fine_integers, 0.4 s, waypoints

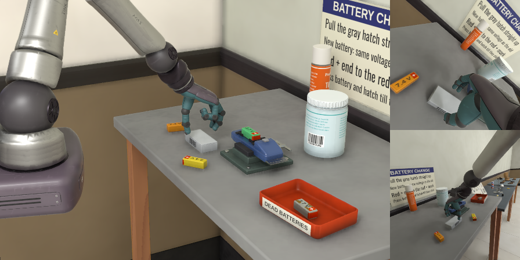R 460 329 1020, 0 0 -100, 96 29 0, 60, tips 15 9 125, 24 84 125, 6 84 126, -10 40 66, -21 39 59. Base. Camera 191 -1206 1633, 15 92 -37, 99 -17 -1
45989,32887,102024,-18744,-25187,-10,5987,1513,929,12462,2400,8425,12518,635,8408,12559,-1011,4040,6606,-2118,3929,5927,0,0,0

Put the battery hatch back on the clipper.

45948,32838,99169,-18745,-25193,-1,4887,1514,1529,12462,2400,7925,12518,635,7908,12559,-1015,4042,6623,-2082,3933,5926,-11,-10,0
